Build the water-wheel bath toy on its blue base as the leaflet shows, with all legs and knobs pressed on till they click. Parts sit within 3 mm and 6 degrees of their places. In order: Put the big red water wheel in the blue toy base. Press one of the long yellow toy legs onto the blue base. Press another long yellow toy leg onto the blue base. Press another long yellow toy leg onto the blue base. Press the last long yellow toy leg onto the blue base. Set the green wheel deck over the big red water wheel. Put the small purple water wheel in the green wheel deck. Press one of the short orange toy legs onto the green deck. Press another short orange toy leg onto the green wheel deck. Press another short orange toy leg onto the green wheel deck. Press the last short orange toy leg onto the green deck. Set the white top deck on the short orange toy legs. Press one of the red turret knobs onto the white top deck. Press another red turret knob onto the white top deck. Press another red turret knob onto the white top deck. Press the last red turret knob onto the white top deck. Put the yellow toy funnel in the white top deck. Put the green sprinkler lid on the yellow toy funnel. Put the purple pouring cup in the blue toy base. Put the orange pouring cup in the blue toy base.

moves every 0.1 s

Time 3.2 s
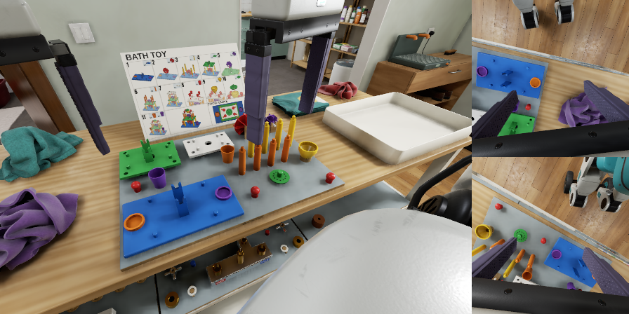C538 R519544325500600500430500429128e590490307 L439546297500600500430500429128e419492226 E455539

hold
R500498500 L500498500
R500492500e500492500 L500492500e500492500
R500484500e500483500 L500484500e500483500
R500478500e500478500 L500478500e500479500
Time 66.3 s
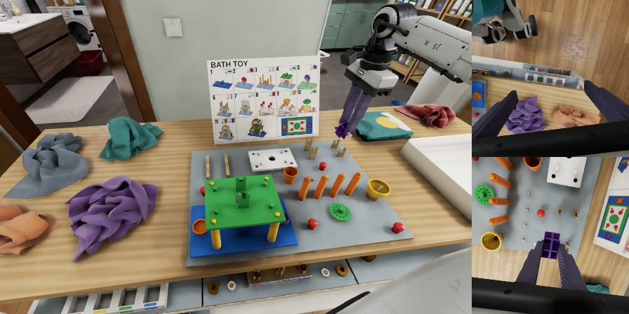C543 R581590379501600502484498599029e607534309 L398545253500600500409500458128e375511190 E476543

R469488461
R467489462
R466489463
R465489464498501501500e502494497
R464489466
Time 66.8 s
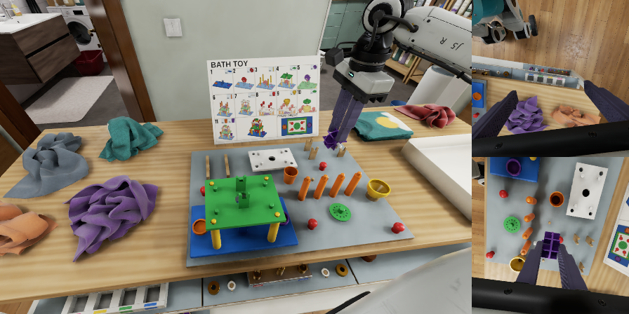C543 R563584358501600501485499599029e612533304 L398545253500600500409500458128e376511190 E476543

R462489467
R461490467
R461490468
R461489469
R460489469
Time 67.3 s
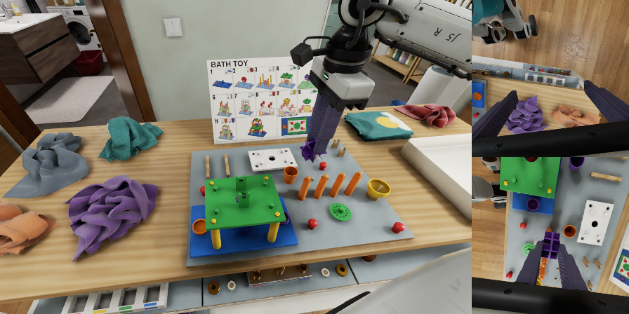C543 R543578340500600501485499599029e607530308 L398545253500600500409500458128e376511190 E476543

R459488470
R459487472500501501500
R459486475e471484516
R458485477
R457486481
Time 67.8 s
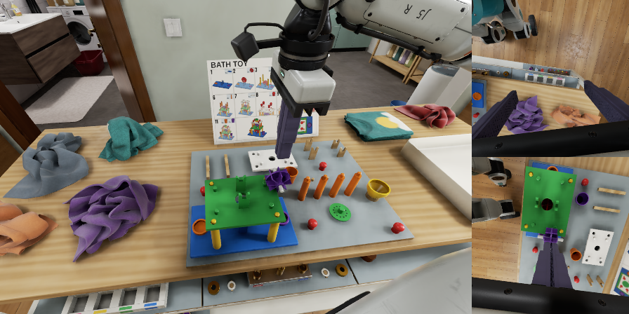C543 R522571326500600501486499599002e591523317 L398545253500600500409500458128e375511190 E476543

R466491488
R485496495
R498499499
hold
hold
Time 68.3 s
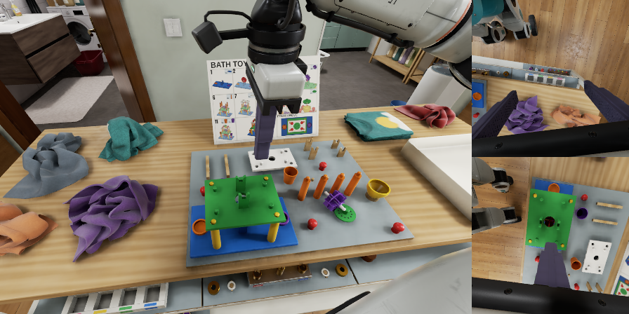C543 R511568322500600501486499599000e583521320 L398545253500600500409500458128e375511190 E476543

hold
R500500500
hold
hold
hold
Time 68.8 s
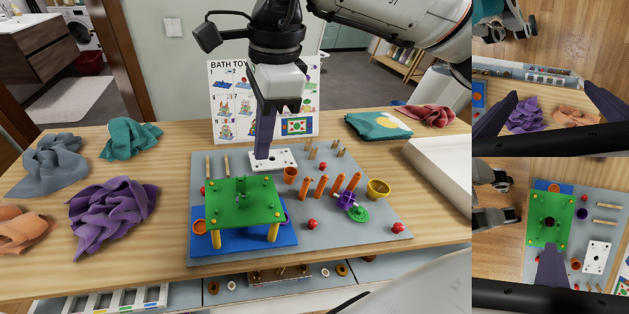C543 R511568321500600501486499599000e583521320 L398545253500600500409500458128e375511190 E476543

R515507503500504500500
R531515506500508500500
R540520508500511500500
R543522508500512500500
R544522508500512499500
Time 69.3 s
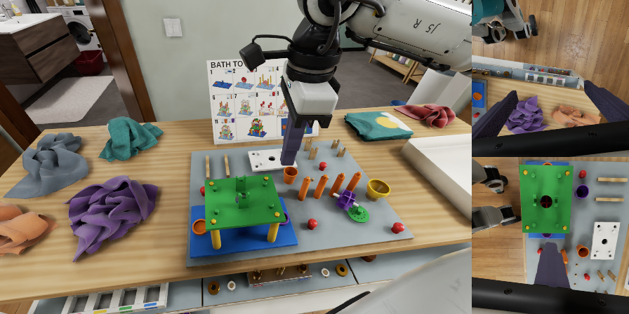C543 R527576325499600501501499600000e599528314 L398545253500600500409500458128e375511190 E476543

R544522508500512499500
R544522508499512500500
R544522509499512500537
R544522509500512499500
R543522508500511499500
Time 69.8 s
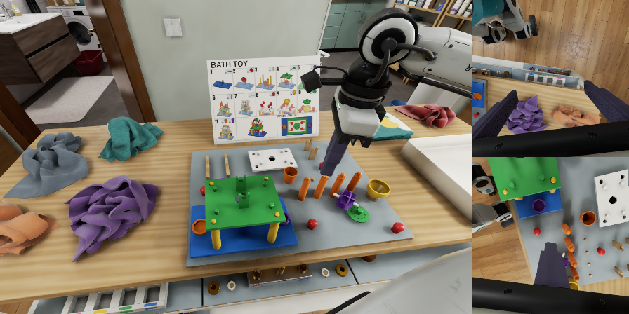C543 R552588330500600500525500597000e618535297 L398545253500600500409500458128e375511190 E476543

R543523508500512499500
R542525509501512500500
R539527508501511500500
R534528506500511499500
R523527504500509499500
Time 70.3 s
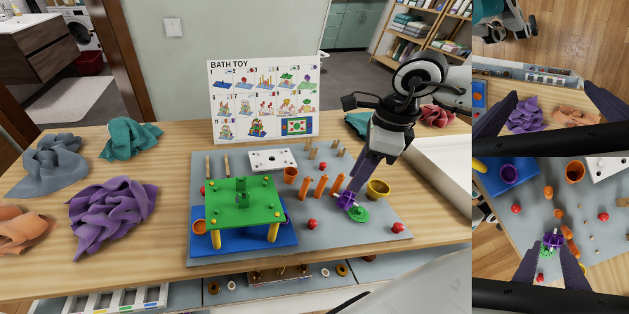C543 R574603334500600500545500589037e628538282 L398545253500600500409500458128e375512190 E476543

R512523503500506500500
R504512501
R501503500501501500500
hold
hold
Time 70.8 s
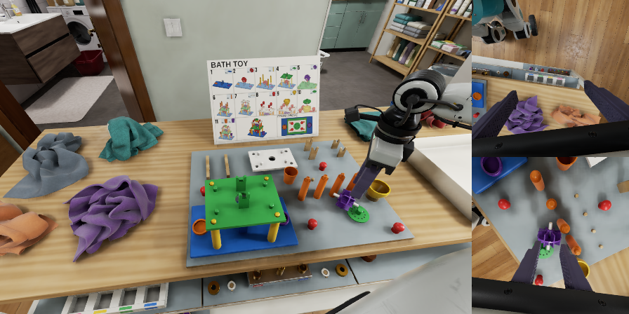C543 R577609335500600500551500586037e629538280 L398545253500600500409500458128e376511190 E476543

R499489500500498499500
R499479500500495499500
R500483500500489499500
R500492500501485498500
R500498499501484497500
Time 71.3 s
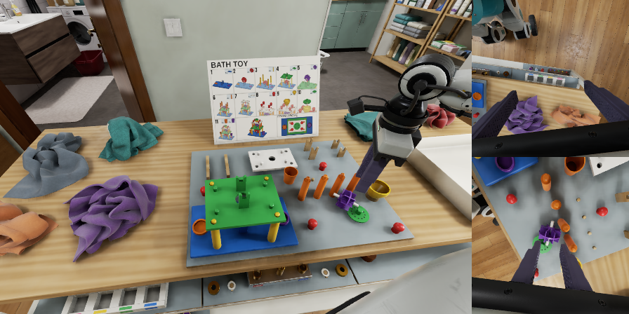C543 R577602335502600501537498593037e628538281 L398545253500600500409500458128e375511190 E476543

R500499498501483498500
R500500498501483498500
R500502498501484498500
R500503498501484498500
R500503498502483498500
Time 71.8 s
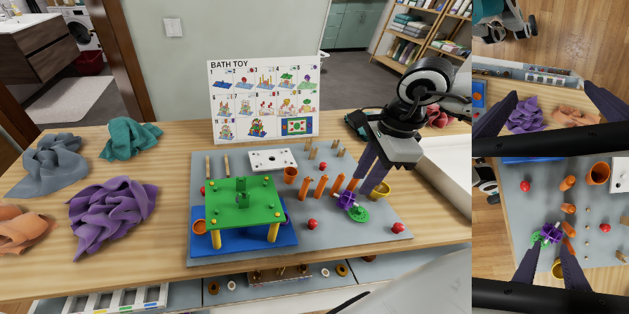C543 R577603334505600505505495600037e629538280 L398545253500600500409500458128e375511190 E476543

R500503498502483498500e502504496 Le500500501
R500503498502484498500
R500503499502484498500
R499504498501483499500
R499503499502483499500
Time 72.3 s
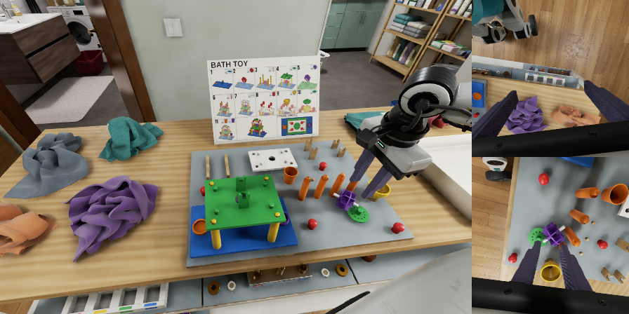C543 R577605333506599510472492596037e630539277 L398545253500600500409500458128e375512190 E476543

R499503499503484499500
R499503499502484499500
R499503499502483499500
R499503500503483500500
R500503500502484500500
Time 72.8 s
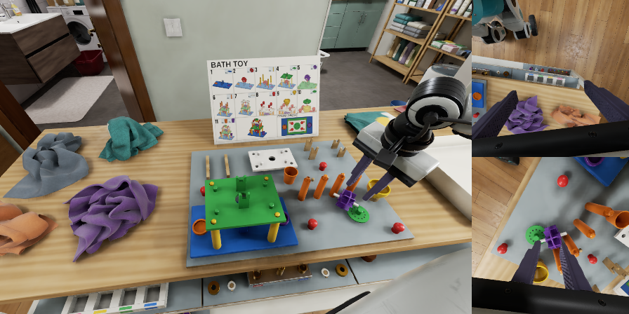C543 R577606332503598517443487581037e632538272 L398545253500600500409500458128e375512190 E476543

R499504500502484499500
R498504500503484500500
R498504500503484500500
R499503500502483500507e502502490
R499503500502483500500
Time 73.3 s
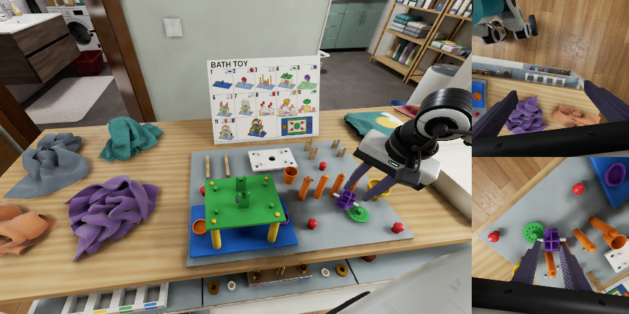C543 R576608332497598522420485558037e633538267 L398545253500600500409500458128e375511190 E476543

R499503501502485501500
R499502501502491501500
R500501500501497500500
hold
hold
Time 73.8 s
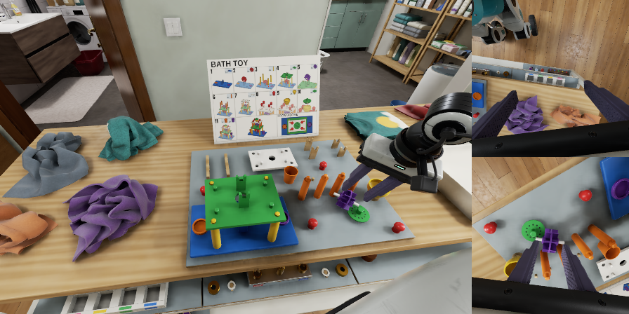C543 R576609333493597524413483545044e633538264 L398544253500600500409500458128e376511190 E476543

hold
hold
R499509502
R498519504
R499519505
R500514504500499500500
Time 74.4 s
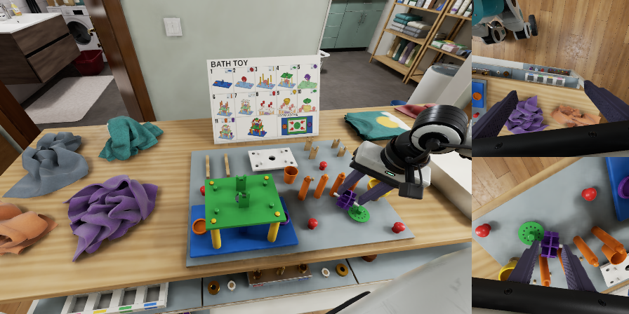C543 R575615334493597523413483545044e633538267 L398544253500600500409500458128e376511190 E476543

R500508502
hold
hold
R500500500500500500460
R500500500500500500460
R500500500500500500460
